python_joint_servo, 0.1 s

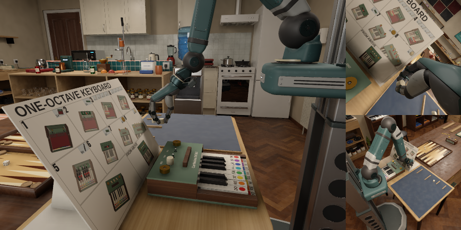R joints -20 38 132 -27 -1, 478 171 112, 0 -1 -100, 93 36 0, 9, tips 15 34 124, 25 57 125, 7 59 125. Torso joints 695. Base. Camera 163 828 341, 37 -89 -28, -93 -38 -1
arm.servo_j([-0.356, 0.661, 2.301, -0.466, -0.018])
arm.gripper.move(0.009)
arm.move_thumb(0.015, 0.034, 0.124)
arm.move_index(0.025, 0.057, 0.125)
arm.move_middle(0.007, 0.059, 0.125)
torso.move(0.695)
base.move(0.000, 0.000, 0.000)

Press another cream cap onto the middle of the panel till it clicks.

arm.servo_j([-0.467, 0.640, 2.383, -0.526, -0.004])
arm.gripper.move(0.000)
arm.move_thumb(0.018, 0.057, 0.114)
arm.move_index(0.022, 0.047, 0.121)
arm.move_middle(0.006, 0.048, 0.120)
